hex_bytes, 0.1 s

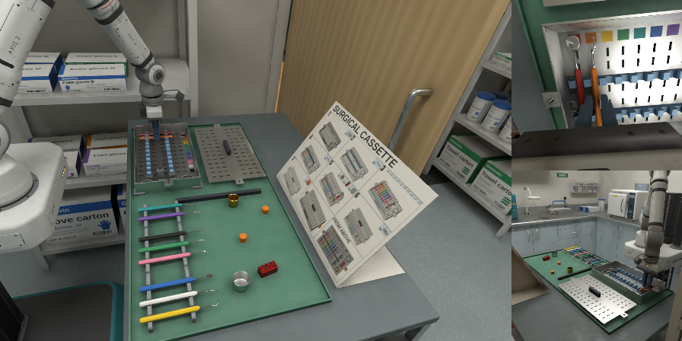R -290 605 968, 0 100 -1, 29 0 -96, 13. Base. Camera 640, 6 60 80, 100 -10 0

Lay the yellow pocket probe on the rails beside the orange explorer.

80183A744800800800E09800800800
